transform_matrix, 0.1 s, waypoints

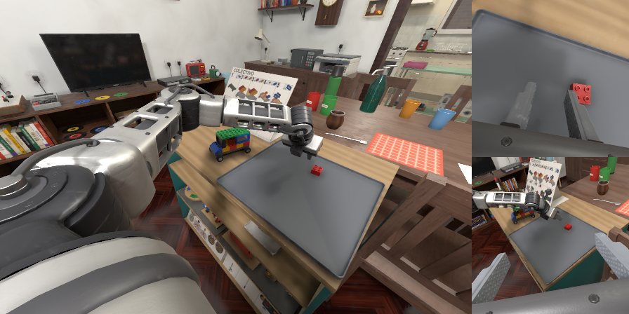R 340 -135 381, 51 77 -38, 85 -53 4, 110. L 623 257 77, 59 6 -80, 10 -100 0, 38. Base. Head 46 36. Camera 101 63 428, 56 58 -59, 72 -70 0
right matrix: 0.169 0.846 0.506 0.340 0.345 -0.532 0.773 -0.135 0.923 0.044 -0.381 0.381; gripper: 0.110
left matrix: 0.800 0.100 0.592 0.623 0.078 -0.995 0.062 0.257 0.595 -0.004 -0.803 0.077; gripper: 0.038
base: 0.000 0.000 0.000
head: 0.802 0.629

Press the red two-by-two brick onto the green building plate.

right matrix: 0.169 0.846 0.506 0.340 0.345 -0.531 0.774 -0.134 0.923 0.044 -0.382 0.380
left matrix: 0.790 0.160 0.592 0.637 0.126 -0.987 0.099 0.214 0.600 -0.003 -0.800 0.066
head: 0.797 0.621
